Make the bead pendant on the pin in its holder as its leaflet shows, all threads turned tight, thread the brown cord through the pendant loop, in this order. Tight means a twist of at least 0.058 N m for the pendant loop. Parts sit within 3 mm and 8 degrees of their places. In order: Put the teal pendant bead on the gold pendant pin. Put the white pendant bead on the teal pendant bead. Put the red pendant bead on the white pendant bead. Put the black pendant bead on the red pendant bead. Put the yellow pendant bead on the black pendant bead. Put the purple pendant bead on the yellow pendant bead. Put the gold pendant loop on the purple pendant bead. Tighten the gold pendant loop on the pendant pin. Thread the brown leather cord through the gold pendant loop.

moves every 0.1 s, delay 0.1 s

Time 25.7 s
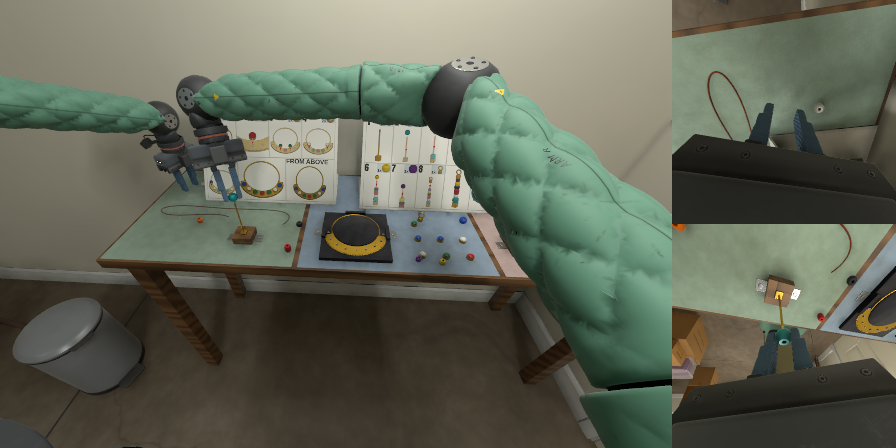C541 R439588376517593467590500544019e551526356 L382613428500600500540500591030e337511318 E507541

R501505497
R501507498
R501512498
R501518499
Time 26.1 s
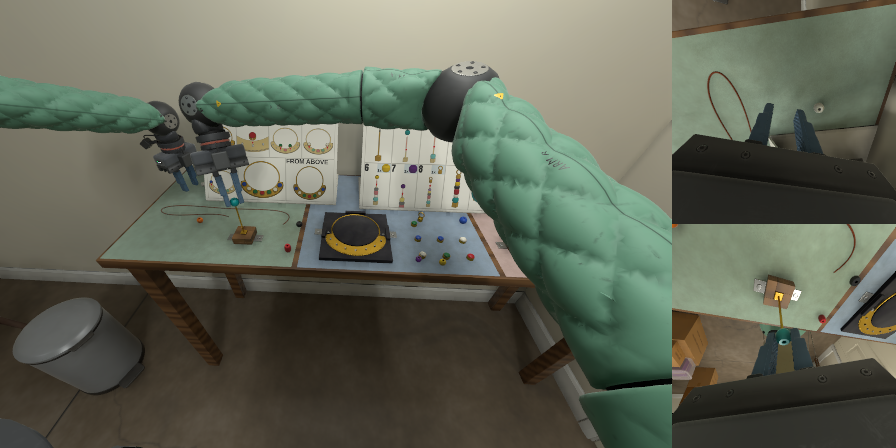C541 R440591375517593467590500544019e552528357 L382613429500600500540500591030e338511318 E507541

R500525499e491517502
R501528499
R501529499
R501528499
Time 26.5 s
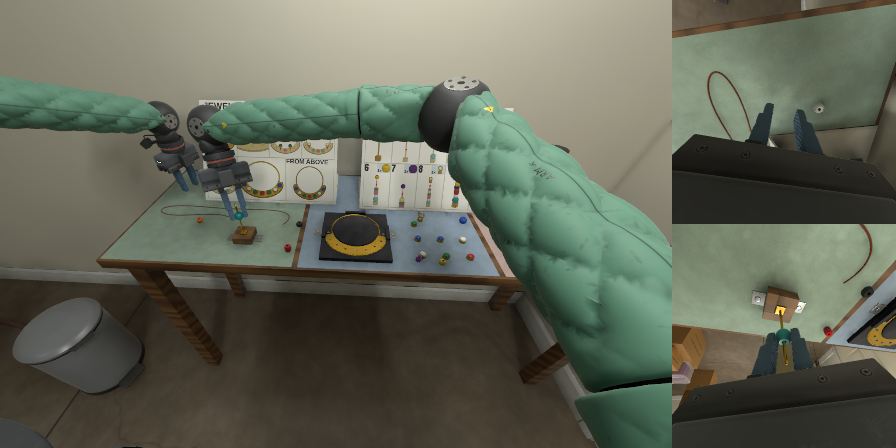C541 R440603375517593467590500544019e551533357 L382613429500600500540500591030e338511318 E507541

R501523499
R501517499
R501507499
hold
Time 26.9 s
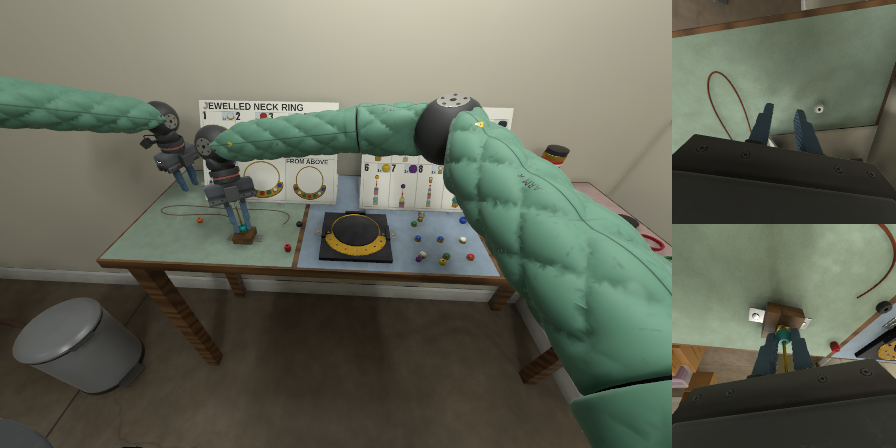C541 R440613375517593467590500544019e551539358 L382613428500600500540500591030e337511318 E507541

R501498499
hold
L501498498
L500498493
L500497487500502500500
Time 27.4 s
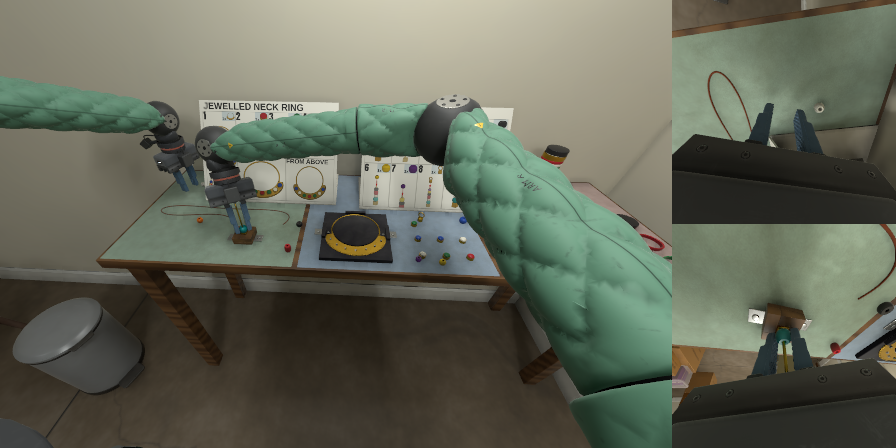C541 R440613375517593467590500544019e551539358 L382613428500600500540500591030e337511318 E507541

L500494485500511501500
L500492488501522502500
L501493495502534502500
L502494503502542502500
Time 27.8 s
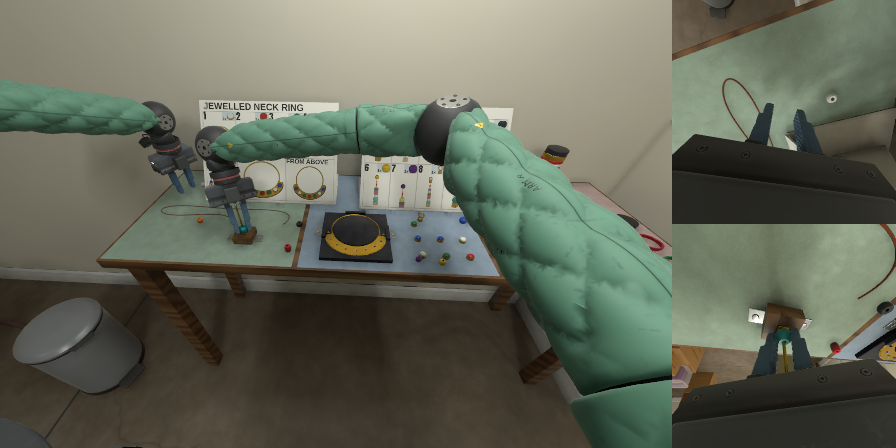C541 R440613375517593467590500544019e551539358 L382611423498600502560500580030e334511313 E507541

L502493508502545502500
L502492511503545502500
L503492512504545501500
L503492513504546501500
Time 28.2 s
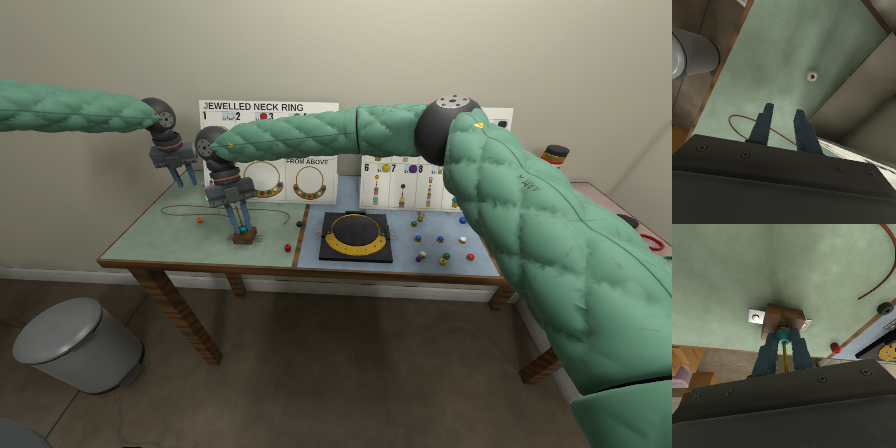C541 R440613375516593467590500544019e551539358 L382609428499600507597500525030e334513313 E507541

L503494513504546500500e507503512
L505496514504547499500e508504513
L505498513504546499500
L505500512504545498500
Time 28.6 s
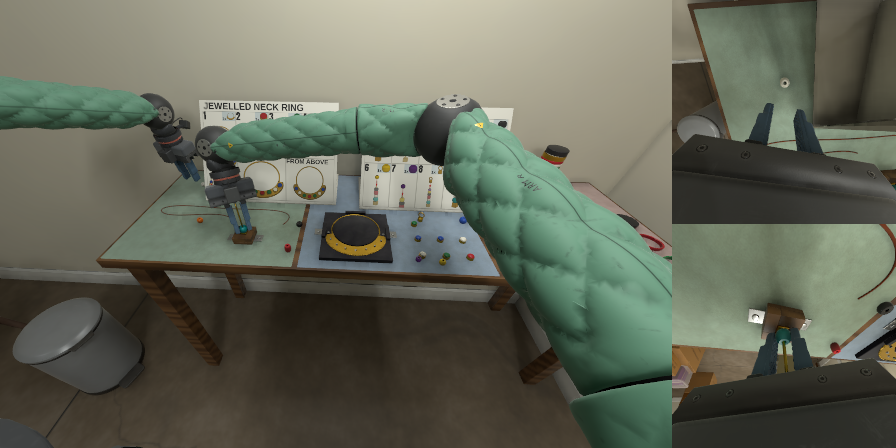C541 R440612375516593467590500544019e551539358 L384608434506599511590499457030e334514315 E507541

L504501512503545498500
L505503510503545498500
L506504509502543497500e516504523
L505505507501539497500e524490526
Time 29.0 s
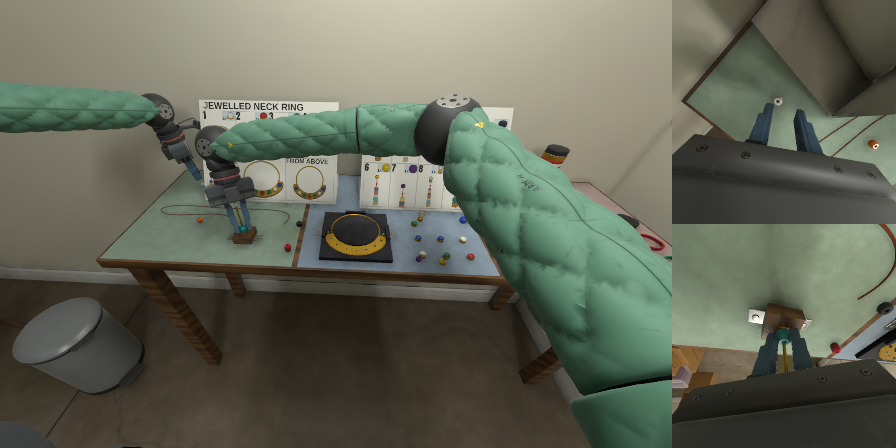C541 R440612375517593467590500544019e551539358 L386609439516598508544500410030e335519318 E507541

L504504505501527498500e523488523
L502505502501516499500e518494519
L500503500501507499500e514496515
hold
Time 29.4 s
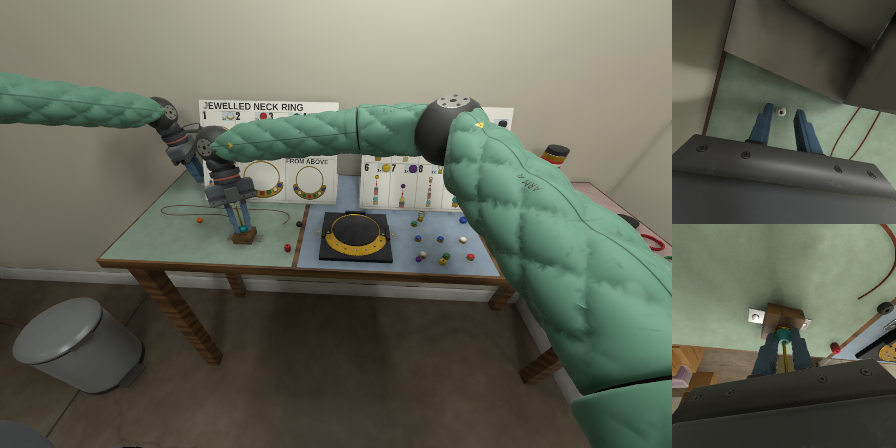C541 R440612375516593467590500544019e551539358 L387613441521598502510500401030e342514324 E507541

hold
L501498498500500501500
hold
hold
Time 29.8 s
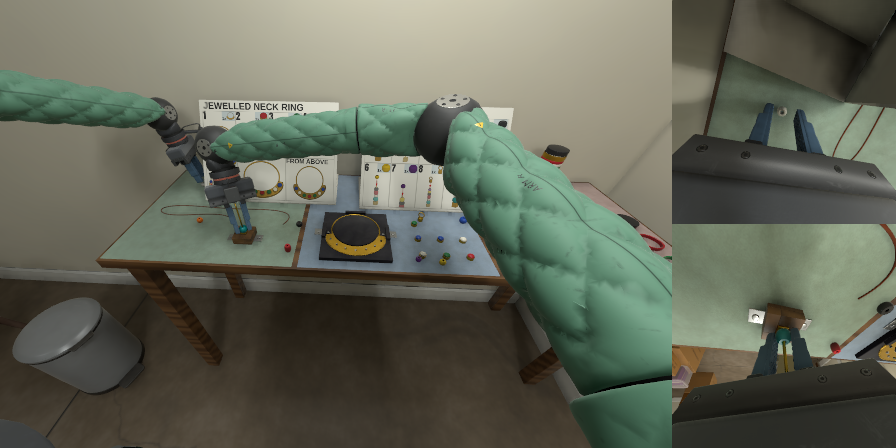C541 R440612375517593467590500544019e551539358 L387613441521598502510500400030e343512325 E507541

hold
R501498499500500500513 L500504499
L500510499
L501513499
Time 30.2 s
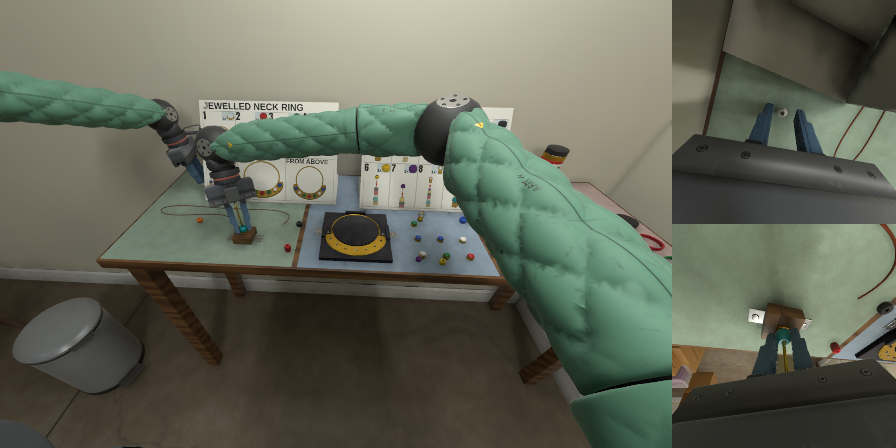C541 R440612375516593467590500544020e551539358 L386615441521598502510500400030e343512325 E507541

L501511500
L501505499500500500500
hold
hold
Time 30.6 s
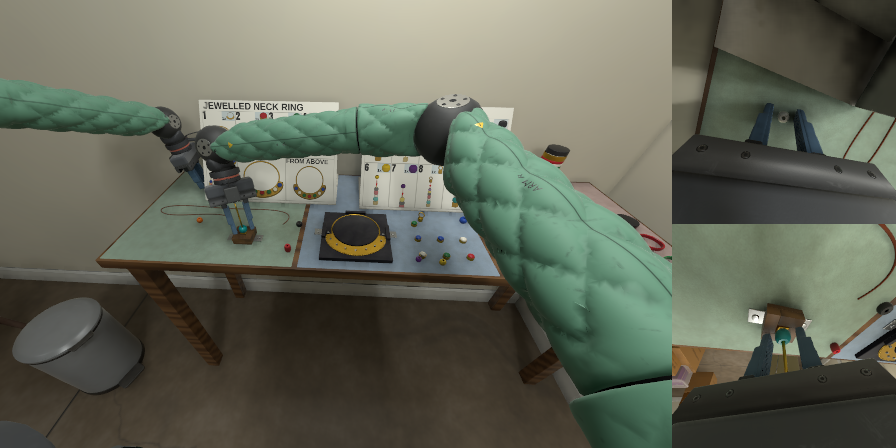C541 R440612375517593467590500544032e551539358 L387619441521598502510500400030e344514327 E507541

L500498499500500500479
hold
R500499499 L501498499
hold
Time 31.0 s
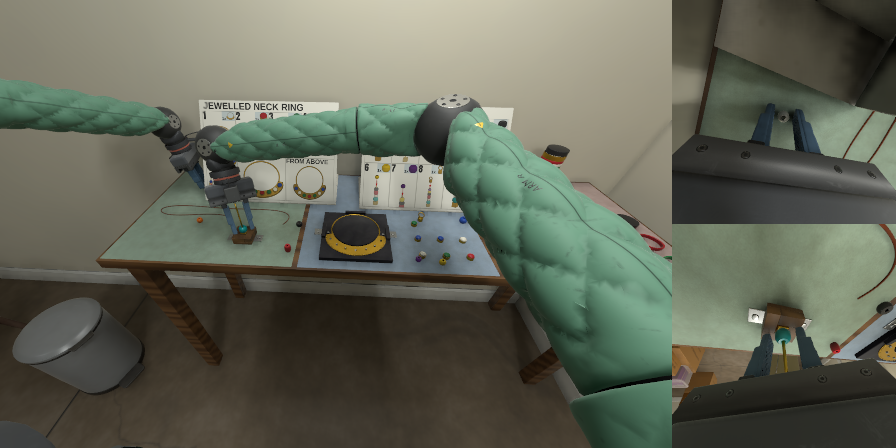C541 R440612375517593467590500544032e551539358 L386619442521598502510500400026e344515327 E507541

hold
hold
L501498498500500500494
hold
hold
L500497499
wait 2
R501496499 L501496499
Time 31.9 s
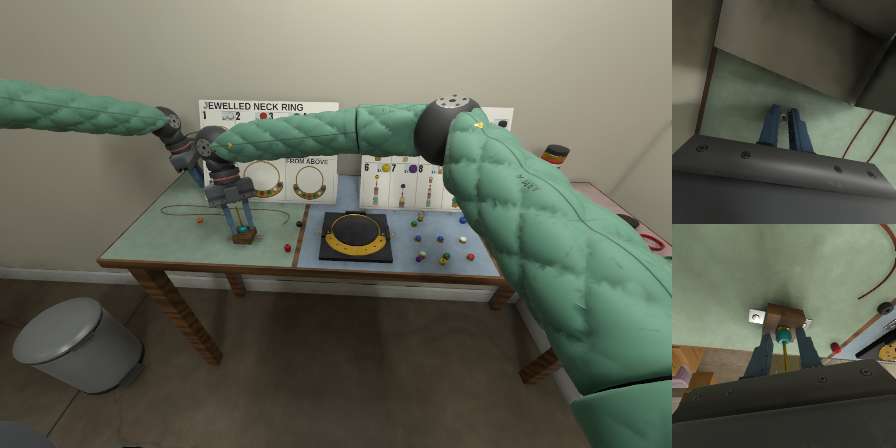C541 R439612375517593467590500544032e551539358 L386619441521598502510500400014e344515327 E507541

R501493499 L501493499
R501485499 L501487498
R501476498 L502480495500498500500
R501464498e494484498 L505472487500492500500e500488494
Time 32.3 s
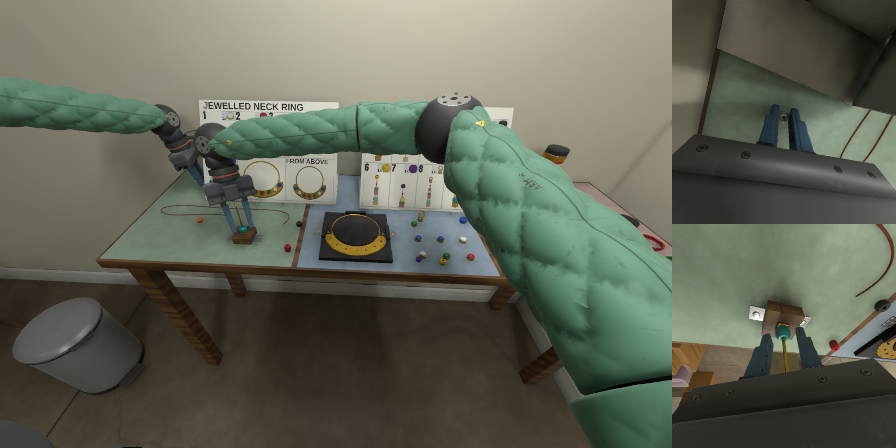C541 R440610375517593467590500544032e551538358 L386617441521598502510500400014e343514326 E507541

R501454499 L508467478500484500500
R503446498 L512464468500477500500
R508450497500501500497 L513465461500473500500
R525468495502503501500e521487499 L515466459500471500500
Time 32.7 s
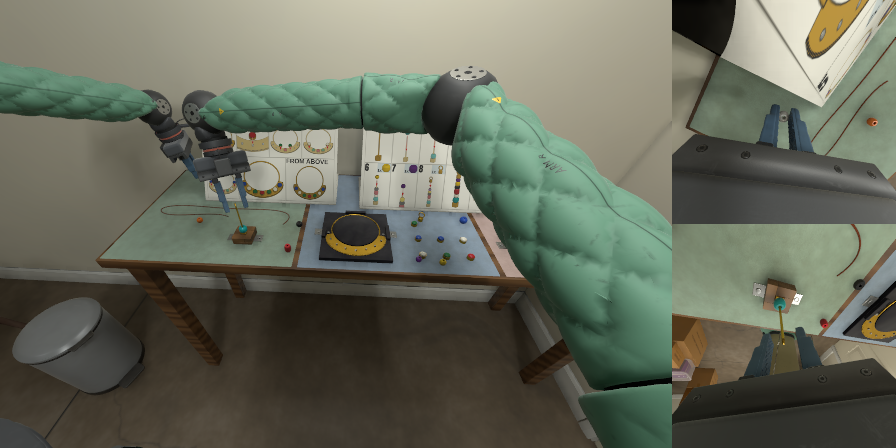C541 R440591374516593467590500544032e552528356 L390604433520598507532500405014e339504316 E507541

R542488493503505501500e542491499 L517467458499469500500
R552501491503506502500e551499499 L522469459499469500500
R556506489504506502500e555502497 L526472458499468500500
R555507489504506502500e554502494 L529478459499468500500e518460486
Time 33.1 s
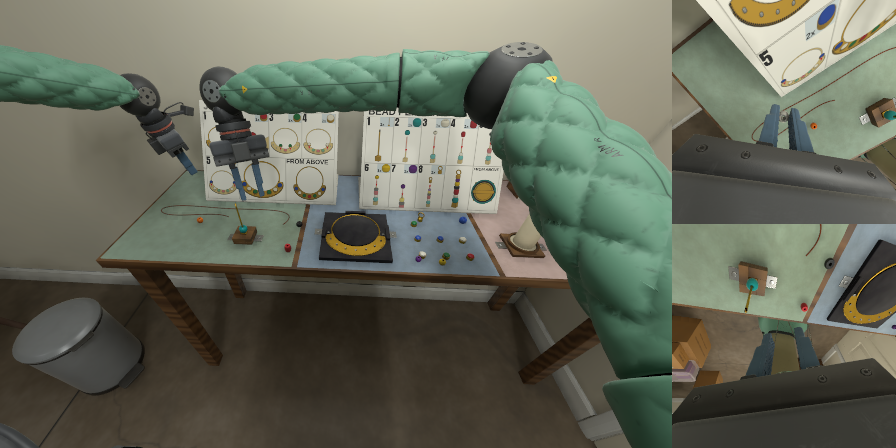C541 R455584372513594470592500538029e570522355 L397591416515598515570500429014e335492300 E507541

R553506489504506501500e553502492 L533482460499467500500e527454492
R553506489504506501500e550504490 L537487462499468500500
R552506490503506501500e551503487 L540492464499469500500e534463506
R553507490503506501500e551503484 L543496466499469500500e523482512
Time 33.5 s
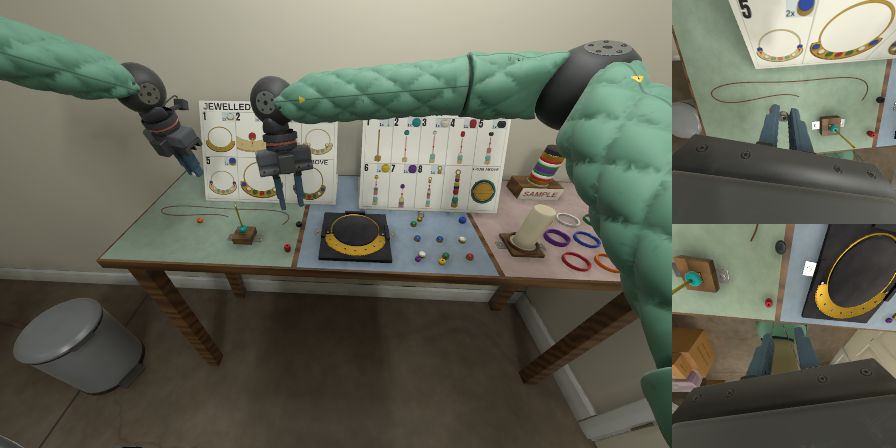C541 R478588367508597475596500530029e596521351 L410583399507598521595500470014e344471292 E507541

R552507490504506501500e550504482 L544498467499469500500e512498517
R552507490504505501500e551505479 L542500469500470500500e506508521
R552505490504505501500e550505477 L538500472500473500500e503513524
R554506489504506500500e551506473 L530503478500477499500e503515525
